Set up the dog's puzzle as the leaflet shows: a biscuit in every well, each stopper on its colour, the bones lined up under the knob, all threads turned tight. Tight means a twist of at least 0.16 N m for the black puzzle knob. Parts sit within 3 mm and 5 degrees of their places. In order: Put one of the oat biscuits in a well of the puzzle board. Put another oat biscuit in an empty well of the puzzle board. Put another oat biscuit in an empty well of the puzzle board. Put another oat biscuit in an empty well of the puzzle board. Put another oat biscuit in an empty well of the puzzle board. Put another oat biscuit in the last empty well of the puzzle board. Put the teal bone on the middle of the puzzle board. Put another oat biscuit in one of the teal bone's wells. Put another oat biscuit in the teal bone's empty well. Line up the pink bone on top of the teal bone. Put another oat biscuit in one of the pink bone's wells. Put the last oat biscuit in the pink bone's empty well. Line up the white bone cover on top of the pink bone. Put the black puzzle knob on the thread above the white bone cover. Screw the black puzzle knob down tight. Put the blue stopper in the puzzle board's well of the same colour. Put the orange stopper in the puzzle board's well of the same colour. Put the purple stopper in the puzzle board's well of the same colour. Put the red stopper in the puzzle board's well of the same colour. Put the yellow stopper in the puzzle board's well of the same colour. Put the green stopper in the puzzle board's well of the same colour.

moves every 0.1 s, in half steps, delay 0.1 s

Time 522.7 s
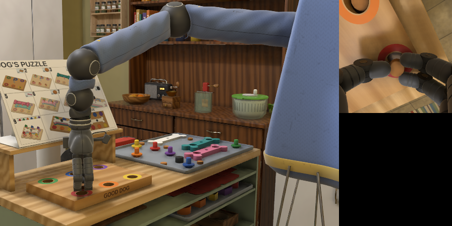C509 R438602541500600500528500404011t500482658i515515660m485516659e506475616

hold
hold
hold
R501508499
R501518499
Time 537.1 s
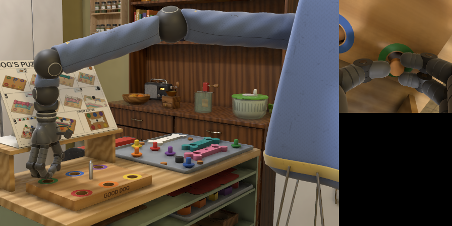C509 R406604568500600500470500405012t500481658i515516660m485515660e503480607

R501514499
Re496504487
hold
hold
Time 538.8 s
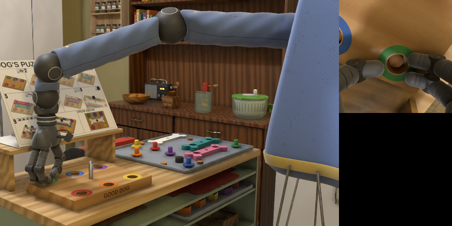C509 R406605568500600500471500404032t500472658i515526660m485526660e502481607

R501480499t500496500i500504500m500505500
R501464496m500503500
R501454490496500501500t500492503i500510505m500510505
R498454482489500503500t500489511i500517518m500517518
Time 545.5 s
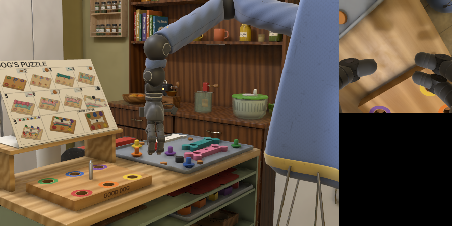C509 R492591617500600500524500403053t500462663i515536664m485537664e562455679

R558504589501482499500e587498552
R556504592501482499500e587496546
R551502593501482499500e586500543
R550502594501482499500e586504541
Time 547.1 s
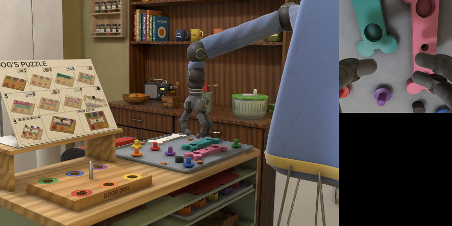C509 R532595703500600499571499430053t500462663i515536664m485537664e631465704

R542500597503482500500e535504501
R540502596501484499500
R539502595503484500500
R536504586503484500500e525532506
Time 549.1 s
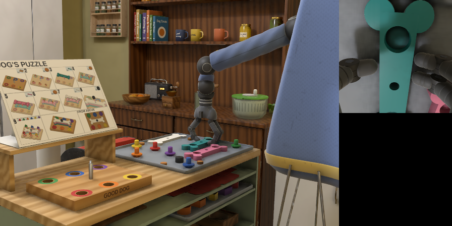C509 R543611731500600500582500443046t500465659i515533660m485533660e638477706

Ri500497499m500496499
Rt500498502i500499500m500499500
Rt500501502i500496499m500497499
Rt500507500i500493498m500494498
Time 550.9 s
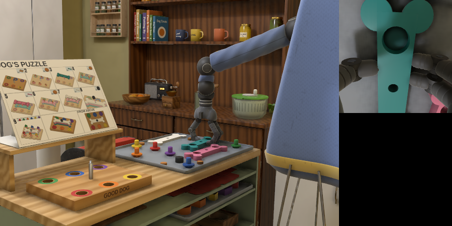C509 R543608731500600500582500443040t500466659i515529660m485529660e639477706

R483430472
R470432448500502500500
R453450425e466478497
R442468411e449484497
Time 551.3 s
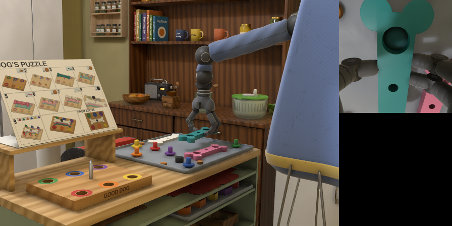C509 R535596719500600501582501442040t500466659i515529660m485529660e637471705

R437482404e443492497
R440488404499502499500e439492496
R443488404
R442486403499502501500
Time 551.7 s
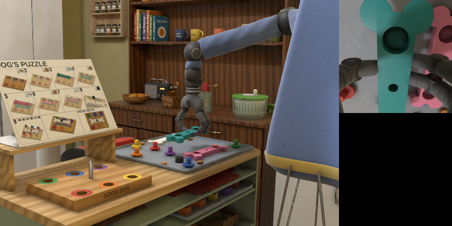C509 R523594701500600501581500441040t500466659i515529660m485529660e624469704

R440488401
R439486403e425498488
R440486404500502500500e422494485
R440486404e424498483
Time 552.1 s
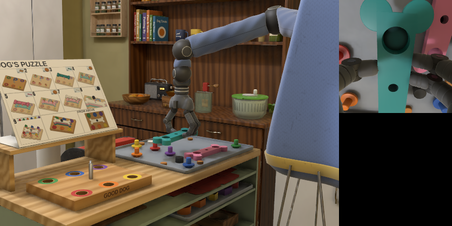C509 R510592680500600501580500440040t500466659i515529660m485529660e608467701

R440488404e424498481
R439488403e419496476
R440488404497502500500e421500475
R440488404e421502472
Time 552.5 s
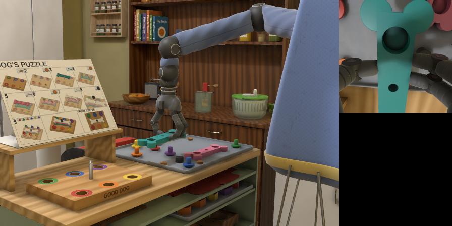C509 R497590660500600500580500440040t500466659i515529660m485529660e591466696

R440488404499502501500e419502468
R439486403e415482458
R439486403e411466448
R439486403500502500500e413476448
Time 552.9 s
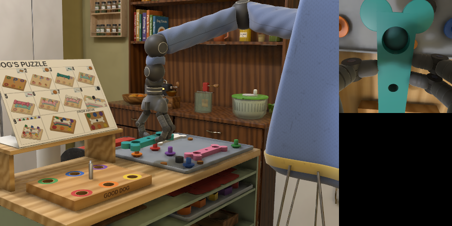C509 R481588637500600500579500439040t500466659i515529660m485529660e571461687

R440488404e419496451
R442488406e426502452
R440488404e423506447
R440488404499502501500e425508445
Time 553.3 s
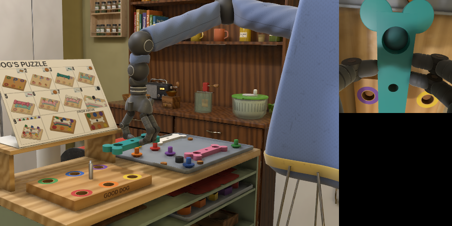C509 R468586617501600500578500438040t500466659i515529660m485529660e554460675

R440488401e425506440
R439488403
R439488403501502501500
R440488404
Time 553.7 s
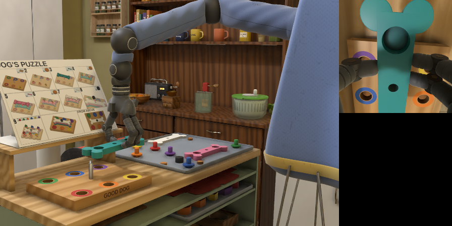C509 R456585599501600500578500437040t500466659i515529660m485529660e537461660

R443488407t500512495m500488495e436498425
R449492415e444472420
R463504438e459480437
R477514461499502501500e473506465
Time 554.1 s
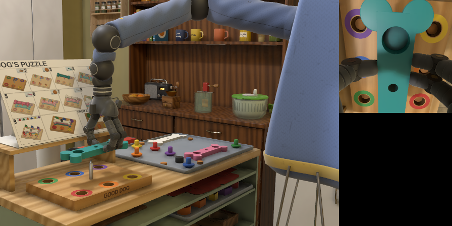C509 R445585581501600501577500436040t500466659i515529660m485529660e525457644

R491514483
hold
R501498499
hold
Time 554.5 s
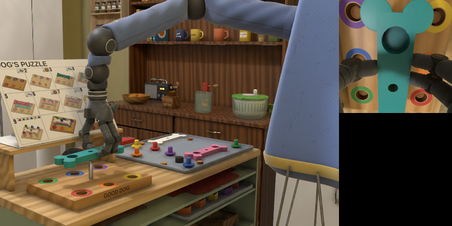C509 R444586580500600500577500436040t500466659i515529660m485529660e523458642

R500498497
R500508497496500501500
R499516499492500500500
R500518500
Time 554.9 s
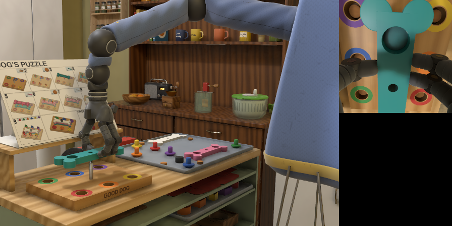C509 R444589580500600496577497436040t500466659i515529660m485529660e524461644

R500516500
R501516496
R501518496
R500524497
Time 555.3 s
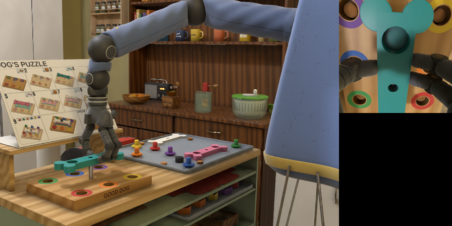C509 R444593580500600496577497436040t500466659i515529660m485529660e523464645

R500530497
R500532497
R500534497
R500532497
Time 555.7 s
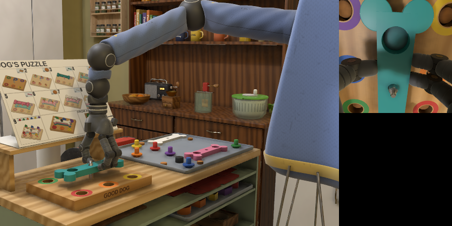C509 R444601580501600496577497436040t500466659i515529660m485529660e522469645

R500526497
R500514497
hold
hold
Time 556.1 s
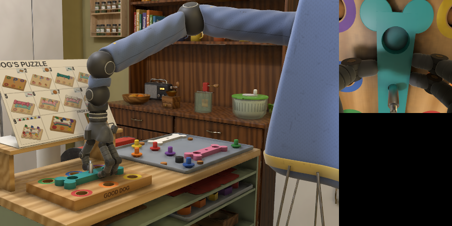C509 R444604580500600496577497436041t500466659i515529660m485529660e522472644

hold
Rt500506498i500494499m500494498
Rt500501500i500499500m500499500
Rt500499500i500501500m500501500
Rt500498500i500503500m500503500
Rt500497501i500504500m500504500
R501496496t500494505i500507505m500507505
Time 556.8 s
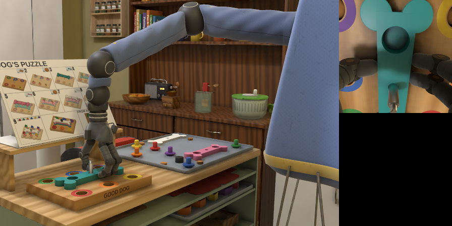C509 R444604580500600496577497436048t500463661i515533661m485533661e522472644

Rt500496504
Rt500500501i500504503m500504503
Rt500502498
hold
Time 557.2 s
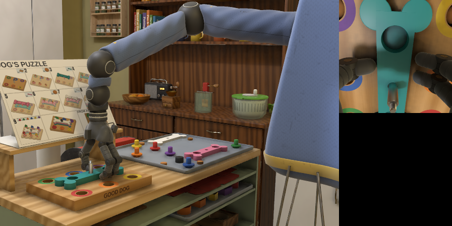C509 R444604580500600496577497436054t500461663i515538665m485538665e522472644

R501500499t500501499
Rt500499501
Rt500499501
hold
Rt500499501
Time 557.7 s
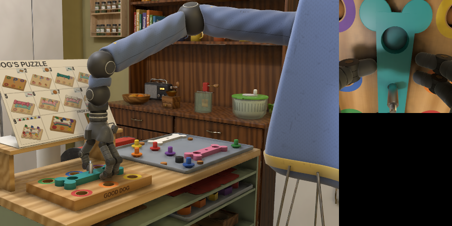C509 R444604580500600496577497436054t500461663i515538665m485538665e522472645

R500500497
R500486497e499490496
R501464499t500499501
R513448510500498500500t500508495i500492495m500491495
R533448535500496500500t500502500i500499500m500498500
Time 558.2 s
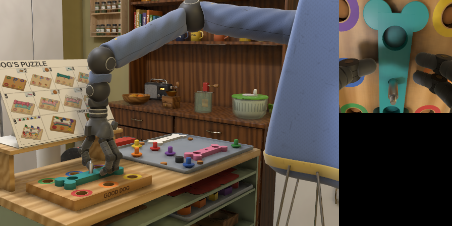C509 R445598581500600496577497436052t500462663i515536664m485536664e523467646

R551462559501494499500t500505498i500496499m500496499
R564486575501494499500t500503498i500498498m500498498e554478559
R570500580501494499500t500507497i500493497m500492497e561488566
R570504580501494499500t500499500i500500499m500500499e563494565
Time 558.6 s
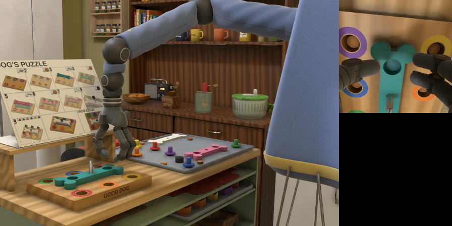C509 R459594598500600497580498440038t500469659i515530661m485530661e536462659

R568504579501492499500t500508496i500491497m500491497
R571504579503492500500t500504499i500498499m500498499
R571502579503494500500t500508497i500495498m500495498
R570504580501494499500t500508498i500495498m500495498e571496556
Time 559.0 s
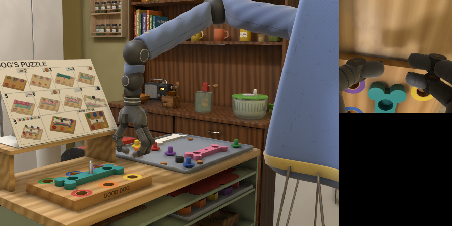C509 R474595616500600498583500445028t500475657i515526659m485525659e551460673

R570506580501494499500t500507497e572494552
R568504579501494499500t500495502i500501501m500502501e575496549
R570504577501494499500m500504502e575502546
R564502575503494500500t500493503i500504502e575500543
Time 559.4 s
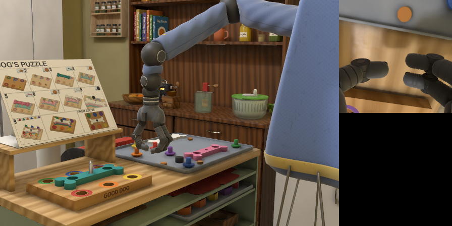C509 R487597632500600499585500448028t500474658i515525659m485525659e568458684

R554510562503494500500e558506532
R536522538e535514521
R517520520
R504508504
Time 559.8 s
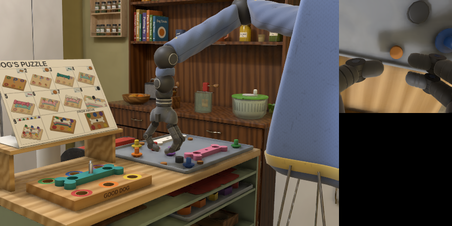C509 R496601642500600500587500450032t500472659i515526660m485526660e577460689

R501500499
hold
hold
R500512497
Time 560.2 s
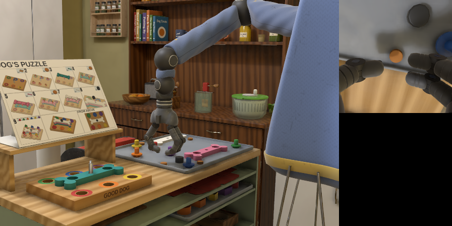C509 R496601642500600500587500450032t500472659i515526660m485526660e577460689

R500530497
R500540497
R500540497
R501534496
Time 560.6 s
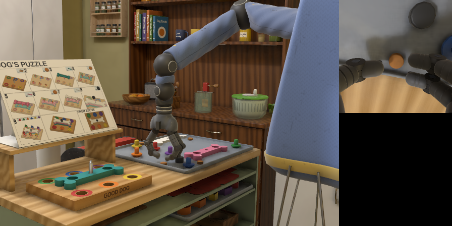C509 R496610642500600500587500450032t500472659i515526660m485526660e575466690

R501524499t500506500i500496500m500496500
R501512499i500495500m500495500
R501506496t500506500
Ri500495500m500495500
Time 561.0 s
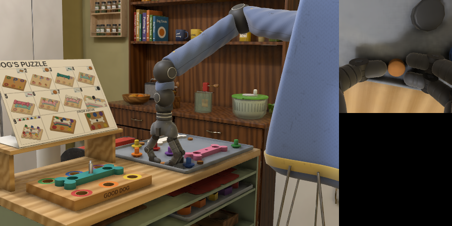C509 R496613642500600500587500450022t500478658i515522660m485522660e575468690

Rt500502500i500496500m500496500
R501500499t500502500i500496500m500496500
Rt500503500i500496500m500496500
Rt500498500i500496500m500496500
